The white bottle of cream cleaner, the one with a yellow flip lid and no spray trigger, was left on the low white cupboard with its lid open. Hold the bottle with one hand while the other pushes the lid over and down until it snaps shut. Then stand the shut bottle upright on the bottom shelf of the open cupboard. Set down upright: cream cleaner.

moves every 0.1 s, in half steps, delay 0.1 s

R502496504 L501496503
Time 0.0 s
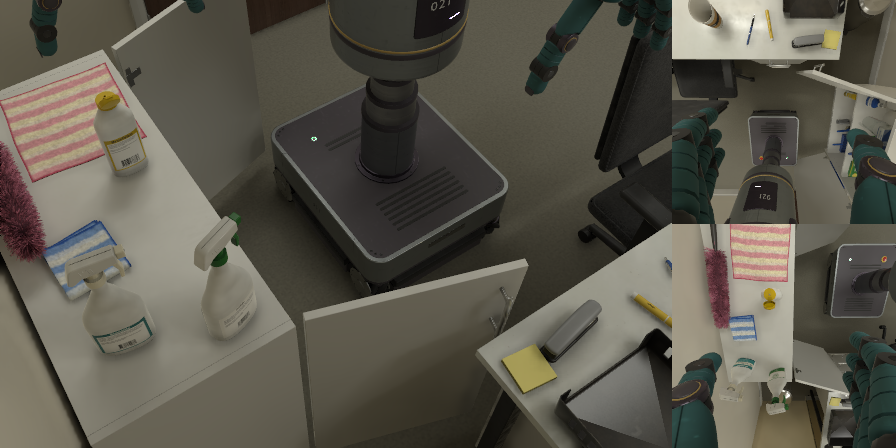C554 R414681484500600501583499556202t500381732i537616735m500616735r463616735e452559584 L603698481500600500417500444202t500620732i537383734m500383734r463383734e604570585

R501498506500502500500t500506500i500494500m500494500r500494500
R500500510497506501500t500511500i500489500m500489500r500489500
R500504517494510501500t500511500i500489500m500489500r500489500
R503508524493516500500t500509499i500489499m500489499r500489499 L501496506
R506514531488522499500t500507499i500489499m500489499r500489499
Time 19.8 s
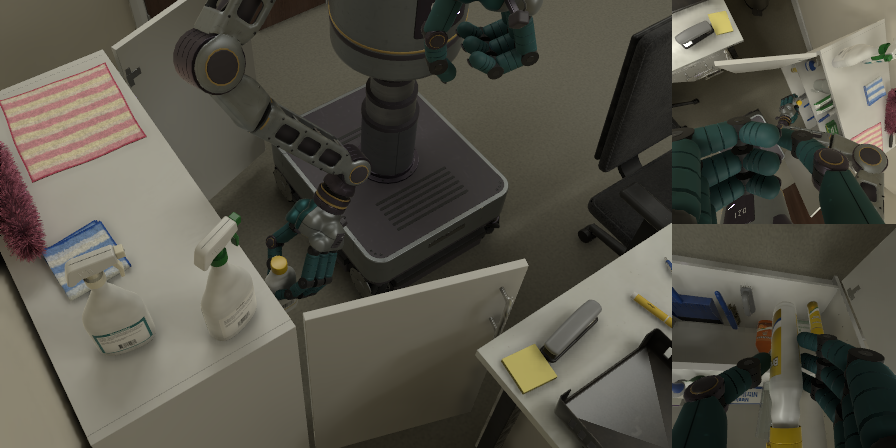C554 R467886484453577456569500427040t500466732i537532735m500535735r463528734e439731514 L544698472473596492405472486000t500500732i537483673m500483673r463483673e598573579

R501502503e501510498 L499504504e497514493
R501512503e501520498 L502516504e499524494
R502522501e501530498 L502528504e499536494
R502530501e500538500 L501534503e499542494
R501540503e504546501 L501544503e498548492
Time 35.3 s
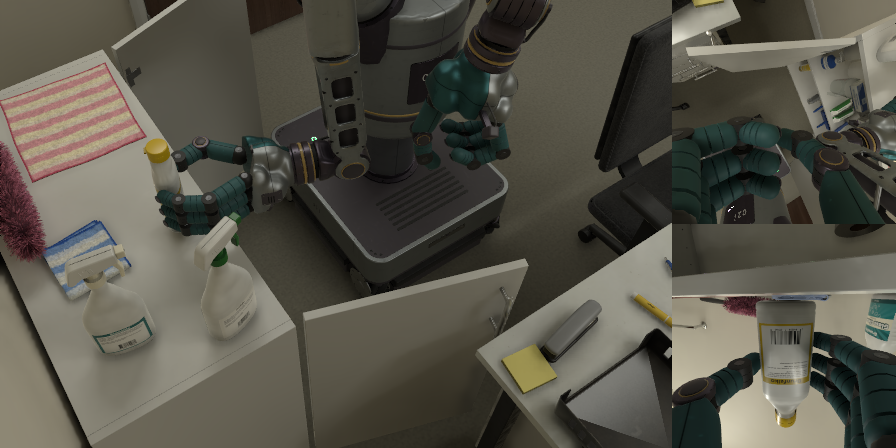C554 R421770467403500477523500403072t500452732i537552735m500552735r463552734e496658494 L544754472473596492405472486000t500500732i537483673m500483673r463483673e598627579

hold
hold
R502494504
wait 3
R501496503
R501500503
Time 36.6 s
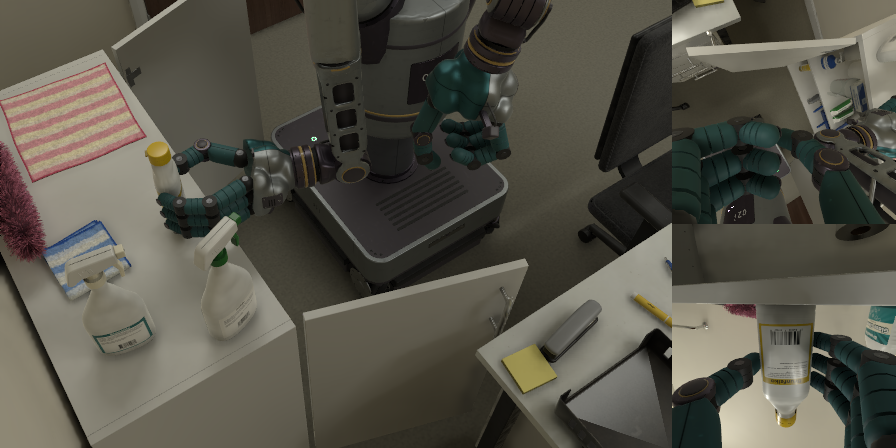C554 R421772467403499478522500403072t500452732i537552735m500552735r463552734e496661493 L544754472473596492405472486000t500500732i537483673m500483673r463483673e598627579

hold
hold
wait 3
R499496504t500514497i500492499m500491499r500492499
Rt500505499i500497500m500497500r500497500
Rt500499500i500501500m500501500r500501500
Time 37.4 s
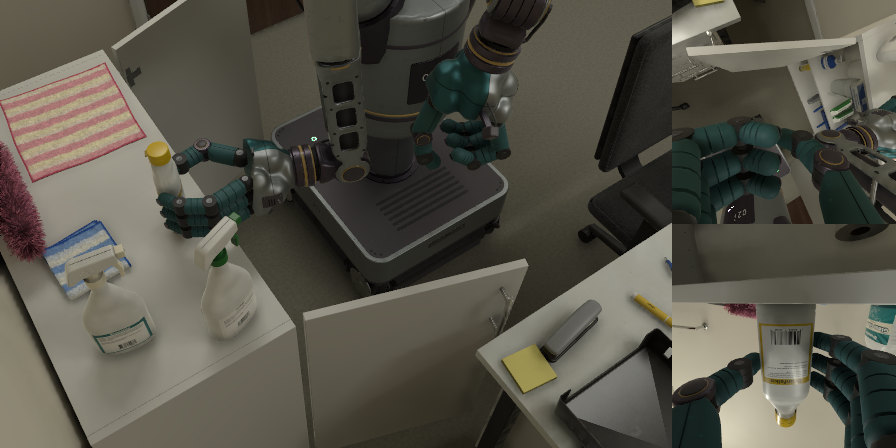C554 R421772467403500478522500403073t500451732i537553735m500552735r463552735e496660493 L544754472473596492405472486000t500500732i537483673m500483673r463483673e598627579

Rt500499500i500501500m500501500r500501500
Rt500498500i500502500m500502500r500502500
Rt500498500i500502500m500502500r500502500
Rt500492500i500505500m500505500r500505500
Rt500487500i500510499m500510499r500511499
Ri500508500m500508500r500509500
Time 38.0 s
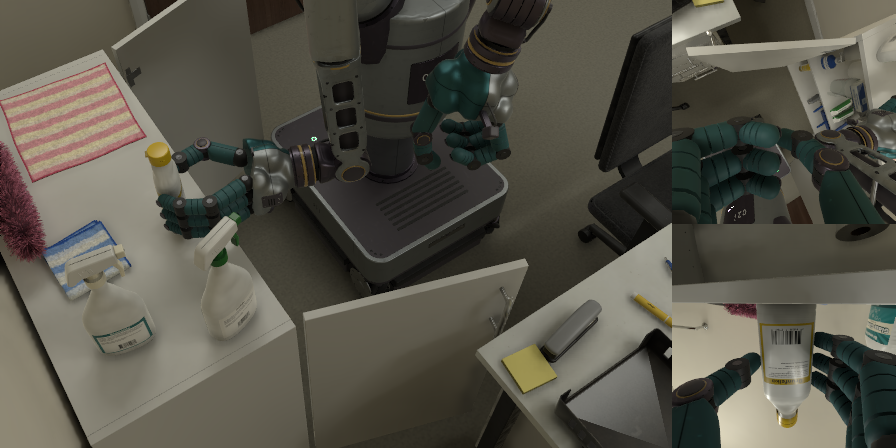C554 R421772467403500478522500403083t500446732i537557735m500557735r463557735e496660493 L544754472473596492405472486000t500500732i537483673m500483673r463483673e598627579

Ri500503500m500503500r500504500
Ri500498500m500499500r500498500
Rm500498500
hold
Rm500499500
hold
R503494502501500496500
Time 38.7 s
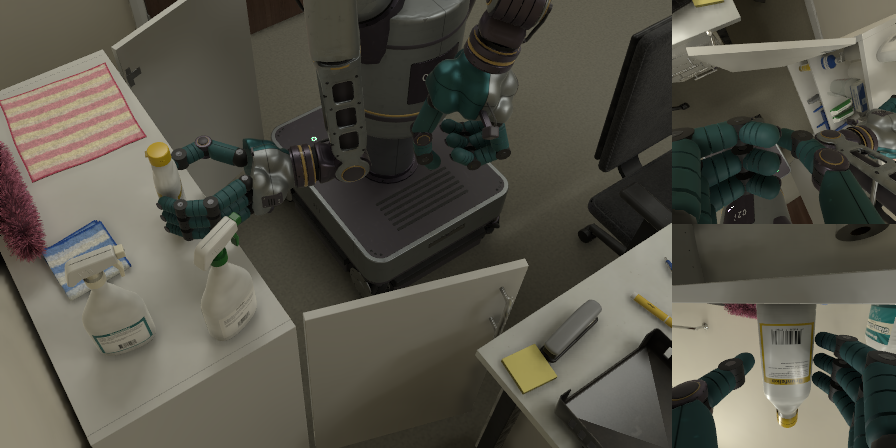C554 R421772467403500478522500403097t500437732i537561734m500562735r463562734e496660493 L544754472473596492405472486000t500500732i537483673m500483673r463483673e598627579

R503490502501500491500
R501486503503500482500
R499482504505500475500
R499478504507500469500
R501478503508500464500
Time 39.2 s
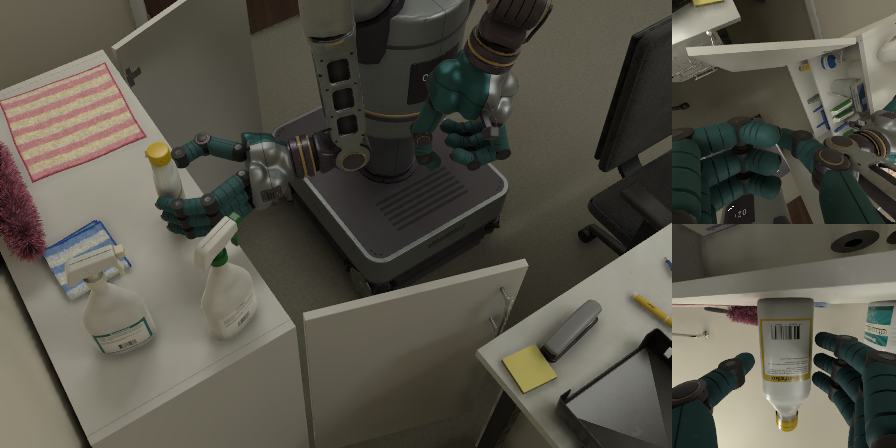C554 R421771467403512478522500403097t500437732i537561734m500561735r463561734e491649501 L544754472473596492405472486000t500500732i537483673m500483673r463483673e598627579

R501478503506500463500
R499478502507500466500
R500482500506500470500
R502484501504500476500
R501488503501500484500
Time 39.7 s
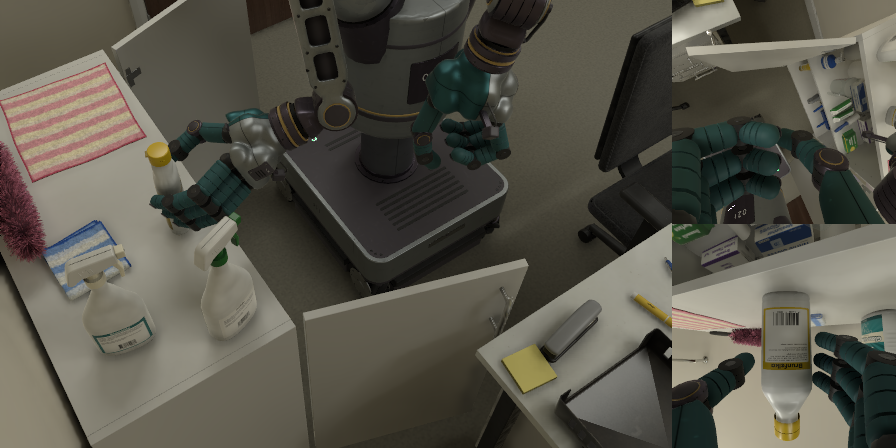C554 R421768467412543480523501403097t500437732i537561734m500561735r463561734e478627525 L544754472473596492405472486000t500500732i537483673m500483673r463483673e598628578

R499492502500500490500
R499494502
hold
hold
Rt500505500i500495500m500495500r500495500
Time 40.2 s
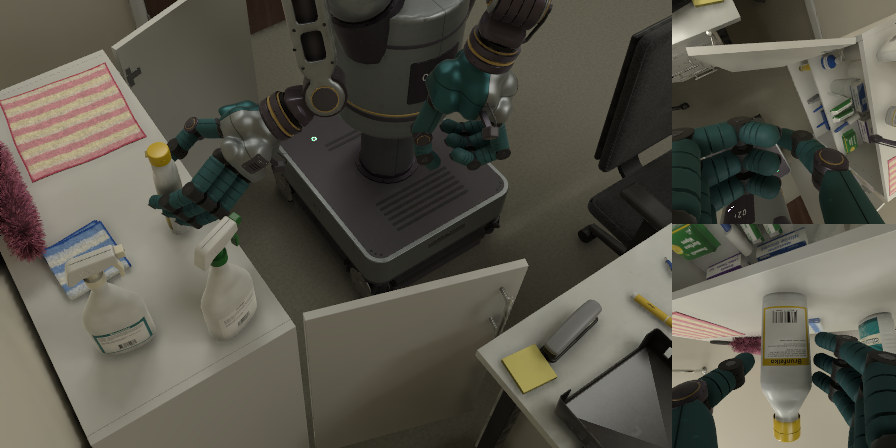C554 R422767467416550480523500403097t500437732i537561734m500561735r463561734e475623532 L544754472473596492405472486000t500500732i537483673m500483673r463483673e598627578

hold
Ri500495500m500495500r500495500
Rt500505500i500495500m500495500r500495500
Rt500505500i500495500m500495500r500495500
Rt500505500i500495500m500495500r500495500
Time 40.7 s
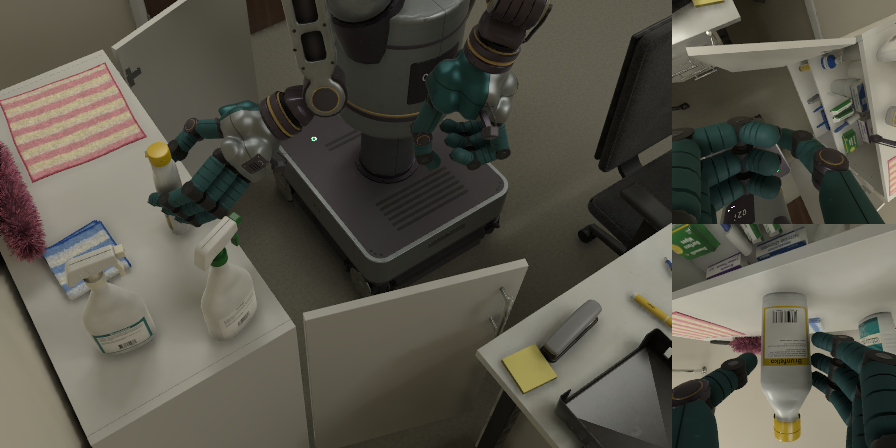C554 R422767467416550480523500403085t500442732i537555734m500555735r463555734e475623532 L544754472473596492405472486000t500500732i537483673m500483673r463483673e598627579

Rt500505500i500495500m500495500r500495500
Rt500505500i500495500m500500499r500495500
Rt500505500i500495500m500501500r500495500
Rt500505500i500499500m500501500r500495500
Rt500500501i500501500r500495500
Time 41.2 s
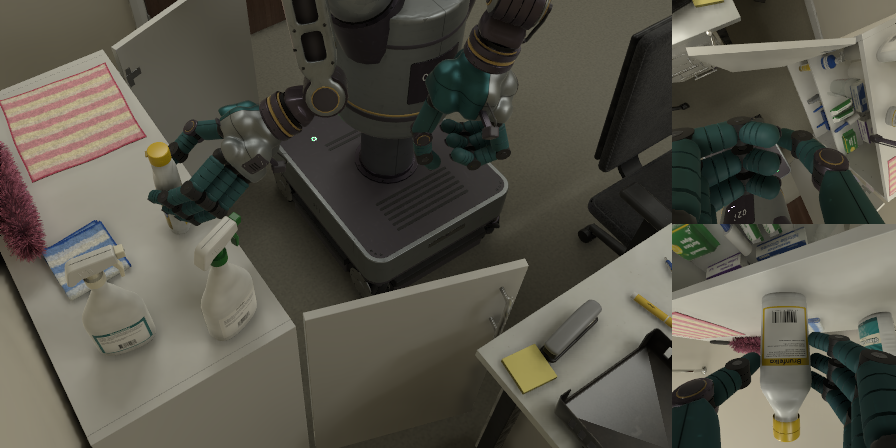C554 R422767467416550480523500403077t500448732i537550735m500554735r463548734e475623532 L544754472473596492405472486000t500500732i537483673m500483673r463483673e598627579

Rt500499500r500495500
Rt500501500i500499500r500501500
Rt500509498i500495499m500496499r500498499
Rt500517496i500491498m500492498r500494498
Rt500521495i500489498m500489498r500490498
hold
Ri500489498r500490498
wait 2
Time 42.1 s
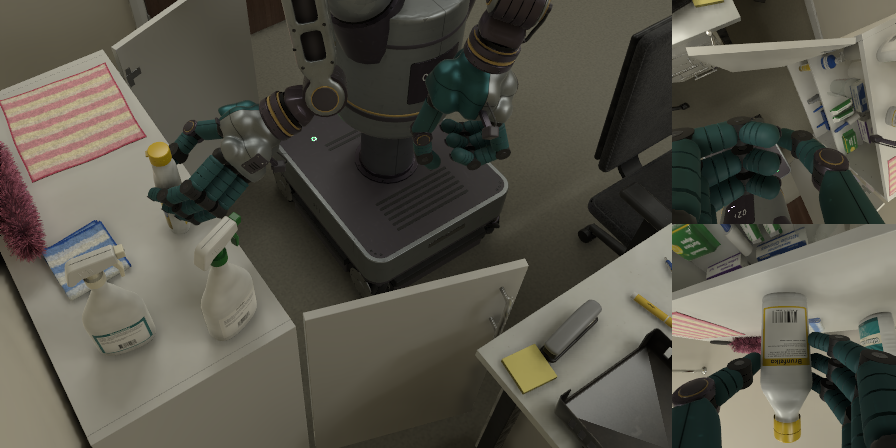C554 R421767467416550480523500403073t500451731i537549734m500553734r463544734e475623533 L544754472473596492405472486000t500500732i537483673m500483673r463483673e598627579

R505486506 L506494502
R514474512 L513494502
R533458523 L522490503
R557452534 L531488504
R577464544 L541484504
R590484550 L550484501
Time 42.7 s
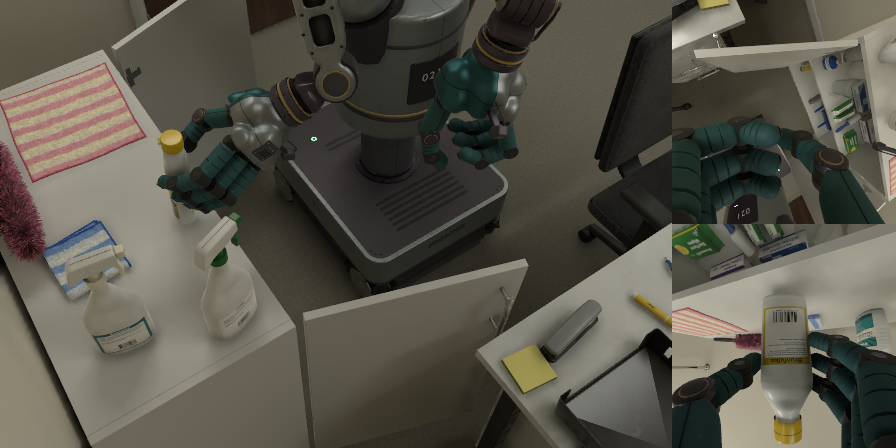C554 R428761471416551480523499403073t500452731i537549734m500553734r463543734e475619539 L548752472473596492405472486000t500500732i537483673m500483673r463483673e600627580

R596496552 L558484497
R596500552 L563482497
R594506553502502501500 L565480501
R590518553 L563478500
R568548542502508501500 L560480501
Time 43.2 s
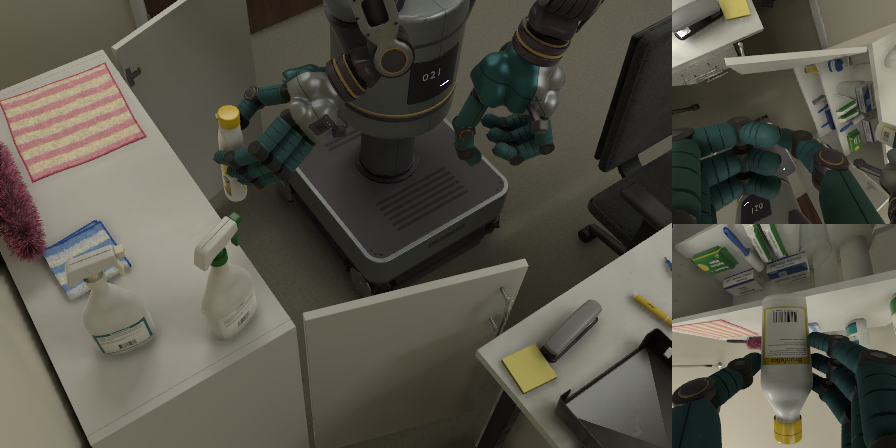C554 R453760484416550478524499403073t500452731i537549734m500553734r463543734e483619537 L564748471473596492405472486000t500500732i537483673m500483673r463483673e607627582

R544578531504512501500m500489499r500493499e562560400 L553484500
R516598516504512501500e553576396 L546488497
R496602509501512498500e543580403 L537486499
R488602506502512497500e536582413 L529488503
R489600505501508496500e529582423 L522488503
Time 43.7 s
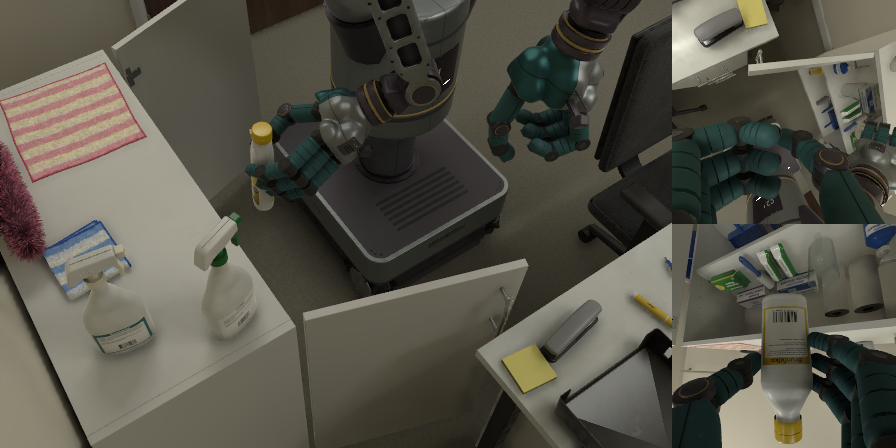C554 R463782491413548486516500401073t500452731i537549734m500553735r463544734e499635514 L578745470472596492405472486000t500500732i537483673m500483673r463483673e612627584

R492602504501504496500 L517494504
R493602503501502496500 L512494504
R496600499
R497600501499496494500 L502496504
R499600502499492494500 L501496503
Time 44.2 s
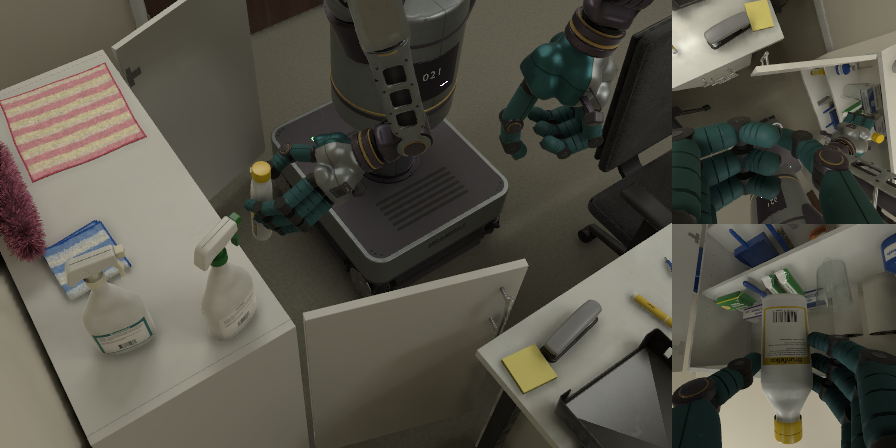C554 R460811491413548492510501400073t500452731i537549734m500553735r463544734e508660493 L582744470473596492405472486000t500500732i537483673m500483673r463483673e614627585

R502600501501490496500e521602456
R504600498501488496500e519604462
R502600497499486494500e523604470
R504600498499486494500e526606477
R505600496501486496500e521606480
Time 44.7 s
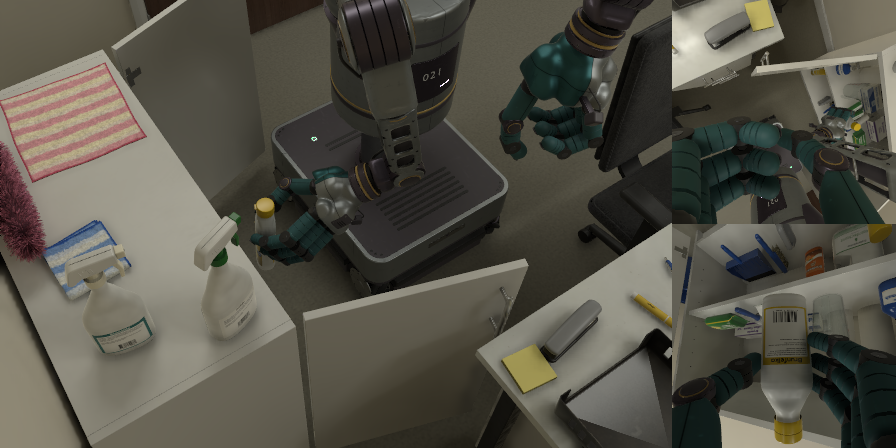C554 R460840490414548485517501402073t500452731i537549734m500553735r463544734e517690481 L582744470473596492405472486000t500500732i537483673m500483673r463483673e614627585

R505600496501486496500
R502598497498486496500
R504598498498486496500
R505600496501484496500e512600501
R505600496501484496500e504602505
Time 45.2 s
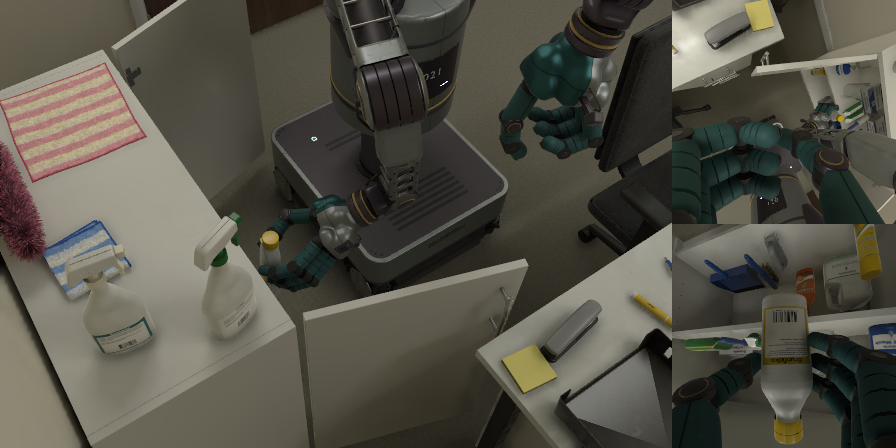C554 R460869488416548476528500404073t500452731i537549734m500553735r463544734e524720478 L582744470473596492405472486000t500500732i537483673m500483673r463483673e614627585

R502600497501486496500
R503600495501486496500
R503598495499486494500
R505598496499486494500
R502598497501484496500e499596529
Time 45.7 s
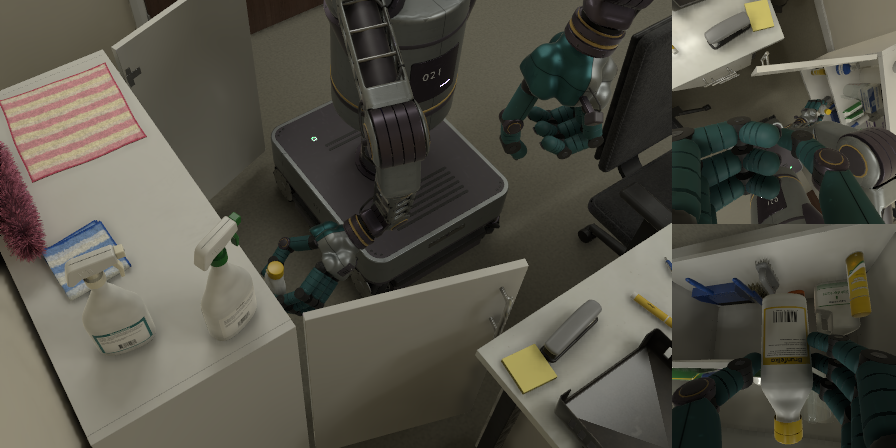C554 R461899486419548467539501408073t500452731i537549734m500553735r463544734e528750482 L582744470473596492405472486000t500500732i537483673m500483673r463483673e614627585

R503596495501484496500
R502590497501486496500
R505572496499488494500
R504554498499490494500
R502534497
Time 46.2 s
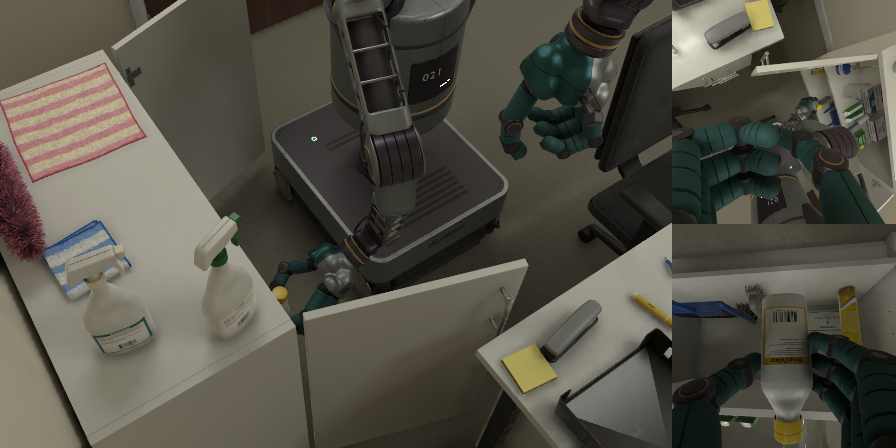C554 R461925485423548458548501412073t500452731i537549734m500553735r463544734e528775492 L582744470473596492405472486000t500500732i537483673m500483673r463483673e614627584

R501518498501496496500
R501504498
hold
hold
hold
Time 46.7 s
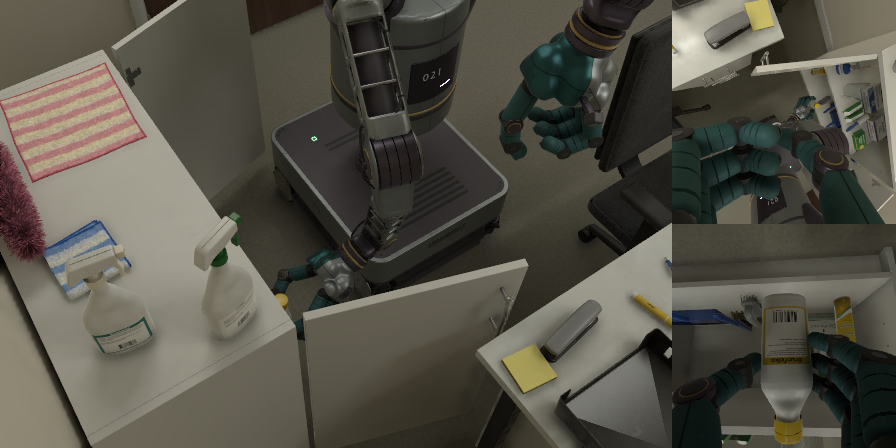C554 R461932484425550456551500414073t500452731i537549734m500553735r463544734e528780495 L582744470473596492405472486000t500500732i537483673m500483673r463483673e614627584

hold
hold
hold
R500494500
hold
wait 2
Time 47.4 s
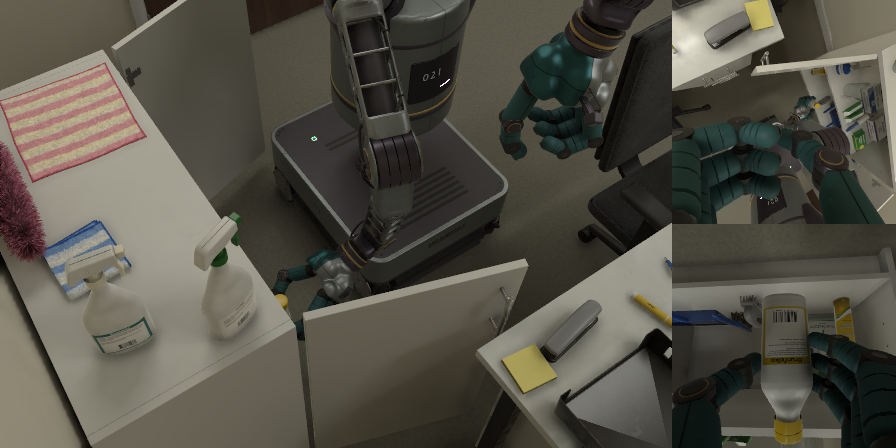C554 R461932484425550456551500414073t500452731i537549734m500553735r463544734e528780494 L582744470473596492405472486000t500500732i537483673m500483673r463483673e614627584

R492496494
R481502485
R463512469
R449518455499498497500e453514497
R435524443501498496500e442514496
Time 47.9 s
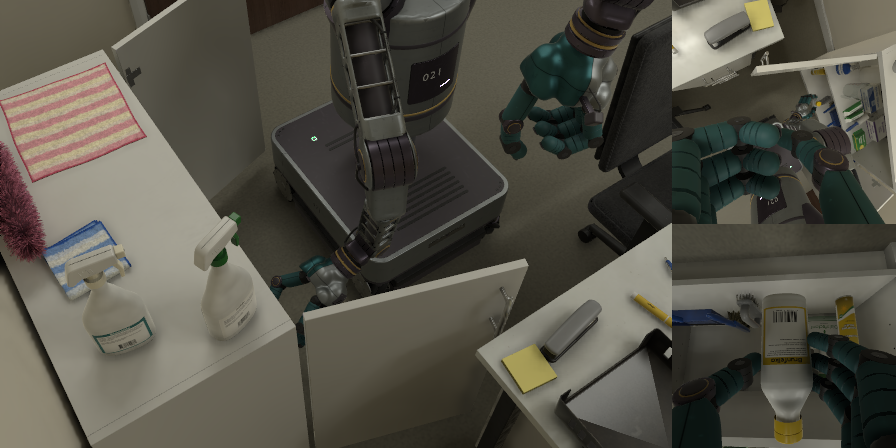C554 R455935479425550456551500414073t500452731i537549734m500553735r463544734e525781494 L582744470473596492405472486000t500500732i537483673m500483673r463483673e614627584

R428526438
R427528437502500494500
R428528435
R430526437499498494500
R435526443499496494500
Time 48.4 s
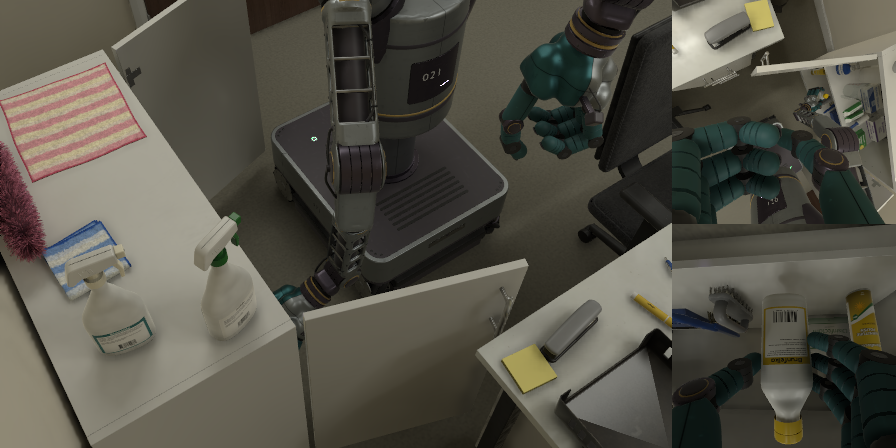C554 R436945462426552458550500413073t500452731i537549734m500553735r463544734e510787495 L582744470473596492405472486000t500500732i537483673m500483673r463483673e614627584

R450528456499496494500
R466526469
R483520483
R491510492
R498502496
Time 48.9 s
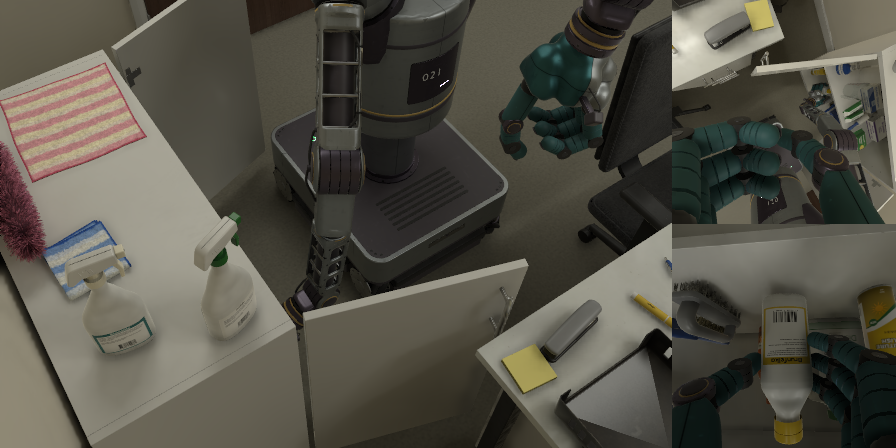C554 R425953452427553457550499413073t500452731i537548734m500553735r463544734e500796501 L582744470473596492405472486000t500500732i537483673m500483673r463483673e614627585

R500496500499498497500
hold
R502492501
hold
hold
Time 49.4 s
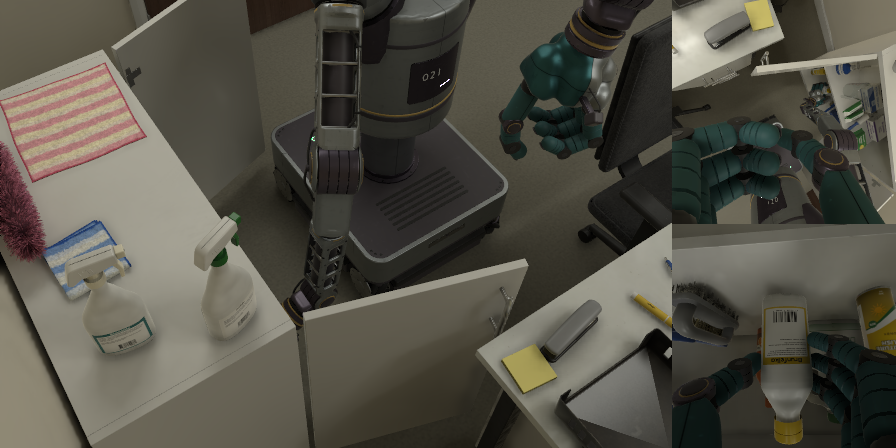C554 R424954452428554457551499414073t500452731i537548734m500553735r463544734e499796501 L582744470473596492405472486000t500500732i537483673m500483673r463483673e614627584

R502494501
R502500501
R502504501
R500504500
R500502500
R502504501m500488498
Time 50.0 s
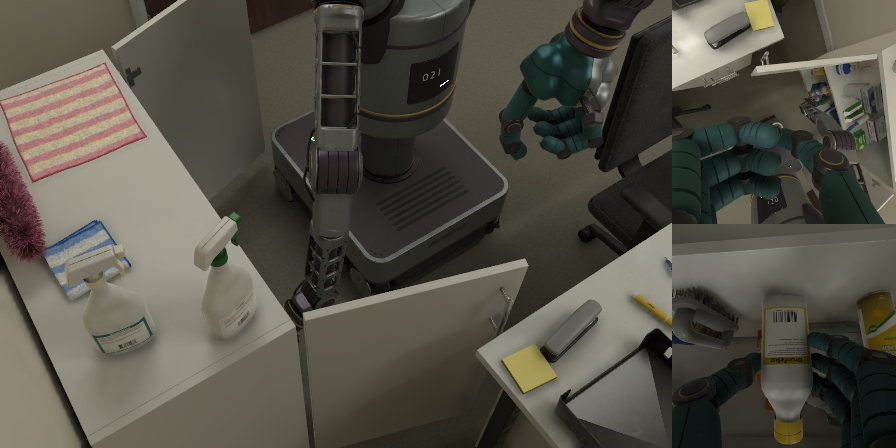C554 R425956452428554457551499414073t500452731i537548734m500553735r463544734e498798503 L582744470473596492405472486000t500500732i537483673m500483673r463483673e614627584

R502504501
R502492501500500500500
hold
hold
hold
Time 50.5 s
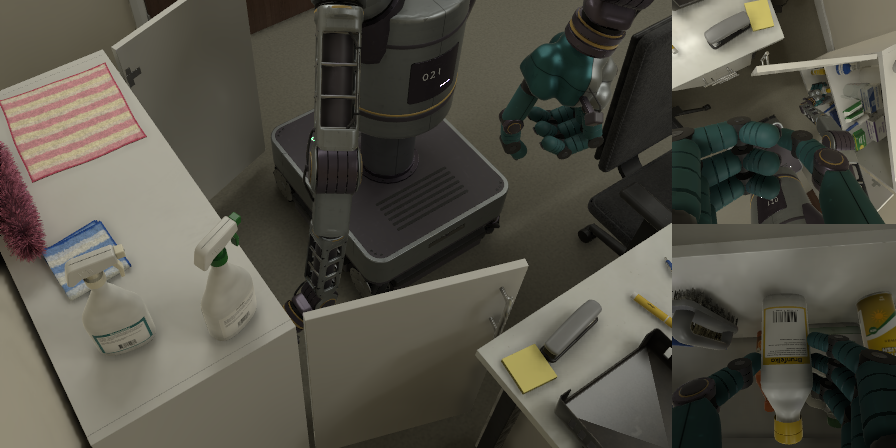C554 R425957452428554457551499414073t500452731i537548734m500553735r463544734e498799504 L582744470473596492405472486000t500500732i537483673m500483673r463483673e614627584

hold
hold
R501494503500498500500t500517496i500491499m500489498
R501498503t500508498i500496499m500495499r500497499
R502498501t500499500i500501500m500501500r500501500
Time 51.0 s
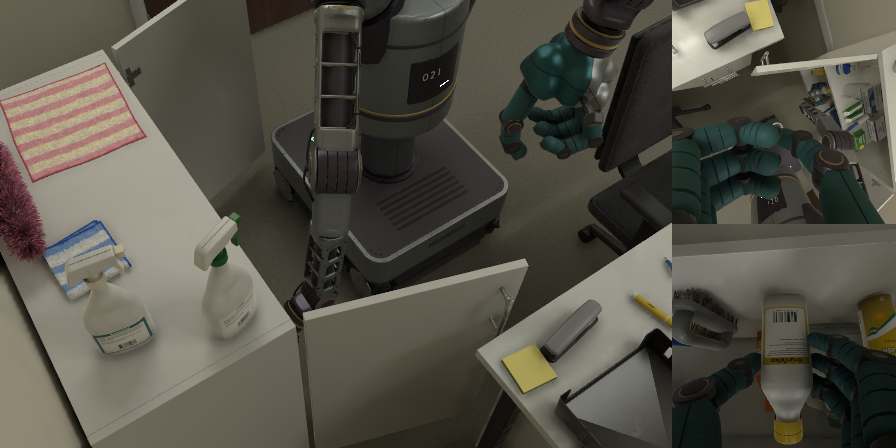C554 R425957452428554456551499414073t500452731i537548734m500553735r463544734e498799504 L582744470473596492405472486000t500500732i537483673m500483673r463483673e614627584

hold
Rt500498500i500502500m500502500r500502500
Rt500498500i500502500m500502500r500503500
R500496500t500497500i500504500m500504500r500504500
R501496498t500489500i500510500m500509500r500515500
Rt500481500i500515500m500514500r500520500
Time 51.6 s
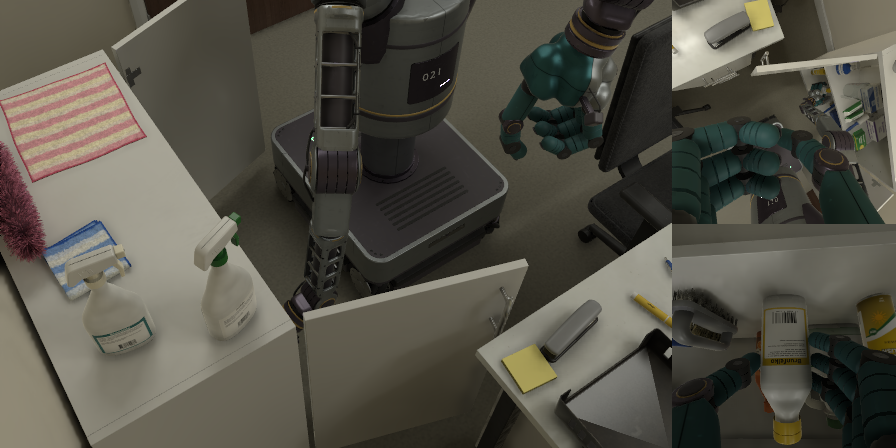C554 R425957452428554456551499414080t500448732i537551734m500556735r463547734e498800504 L582744470473596492405472486000t500500732i537483673m500483673r463483673e614627584

R503494502t500481500i500515500m500515500r500519500
R510494507t500488500i500509500m500509500r500511500
R523492513t500495500m500502500r500504500
R541490526t500499500m500498500
R557486534m500497500
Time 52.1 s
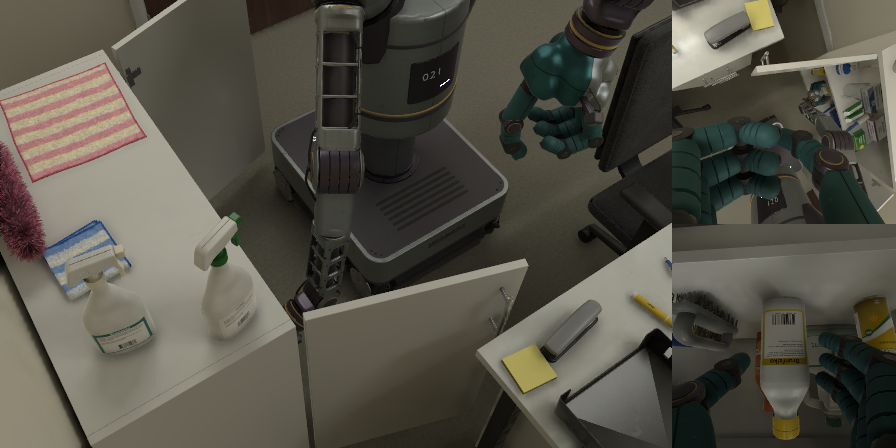C554 R427957453428554456552499414114t500429732i537567734m500571735r463568734e500799504 L582744470473596492405472486000t500500732i537483673m500483673r463483673e614627584

R568480539500502500500
R572474543
R577464544
R579458547
R576454545
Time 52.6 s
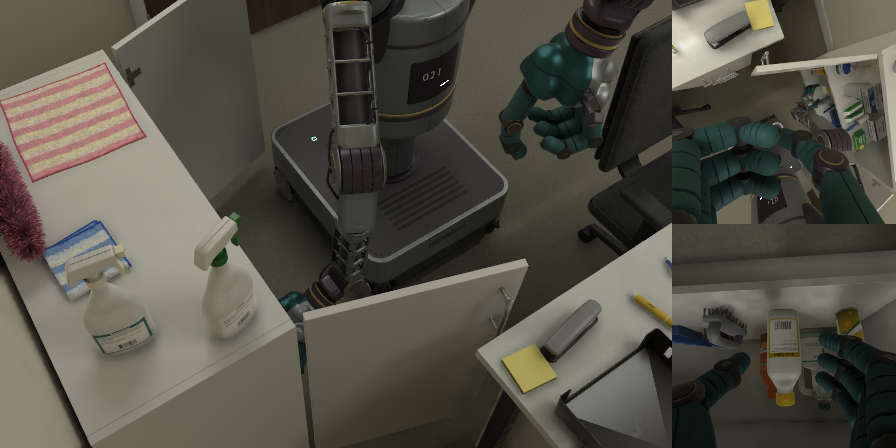C554 R445952464429555456552498415111t500429732i537567734m500568735r463568734e512792499 L582744470473596492405472486000t500500732i537483673m500483673r463483673e614627584

R572456543
R561462538
R548468529
R531476519
R519484511
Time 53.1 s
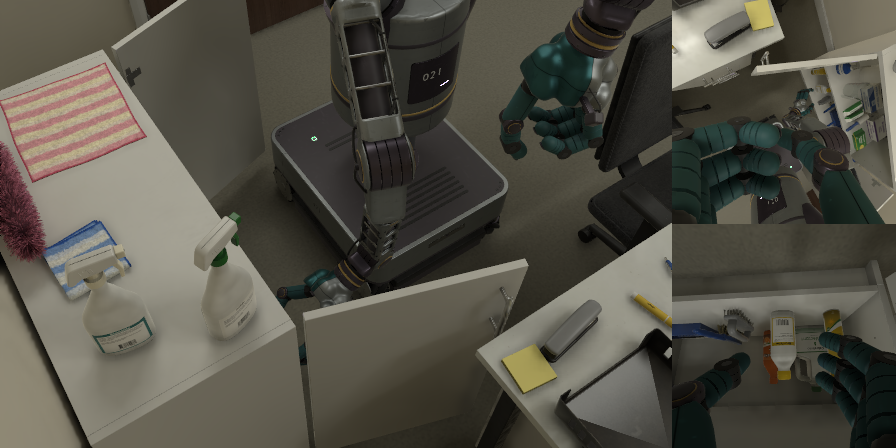C554 R463941474429555456552498414111t500429732i537567734m500568735r463568734e525782495 L582744470473596492405472486000t500500732i537483673m500483673r463483673e614627584

R511492505
R503496502
hold
hold
hold
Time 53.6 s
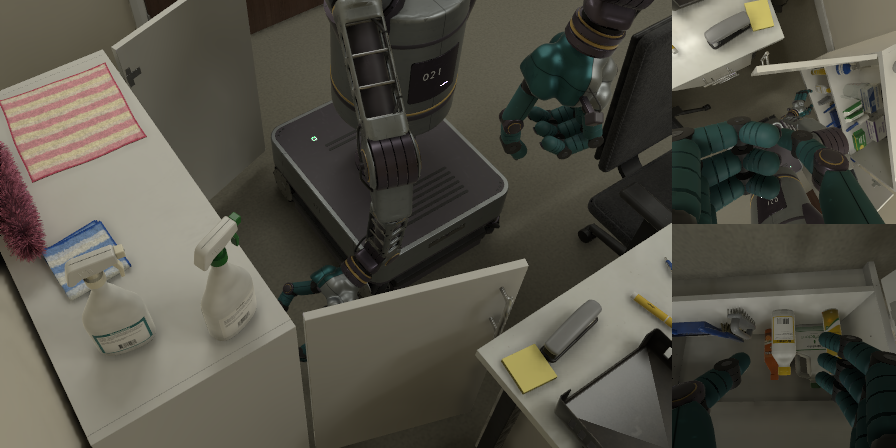C554 R466940476428554457551499414111t500429732i537567734m500568735r463568734e527782495 L582744470473596492405472486000t500500732i537483673m500483673r463483673e614627584

hold
hold
hold
hold
hold
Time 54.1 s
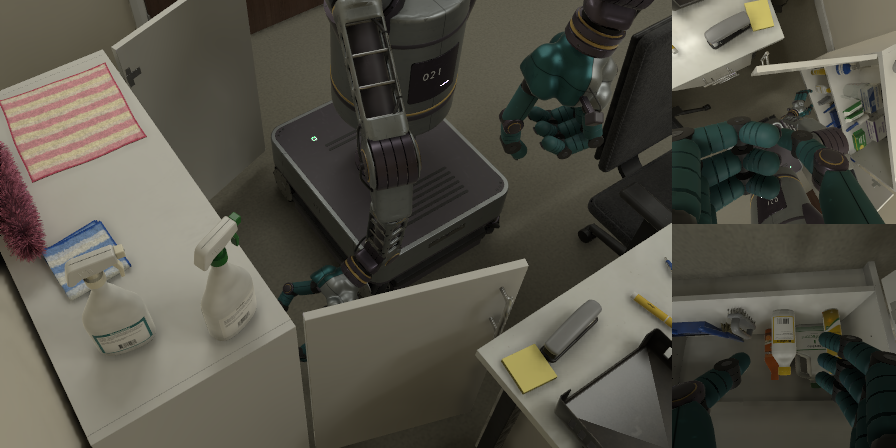C554 R466940476428554457551499414111t500429732i537567734m500568735r463568734e527782495 L582744470473596492405472486000t500500732i537483673m500483673r463483673e614627584

hold
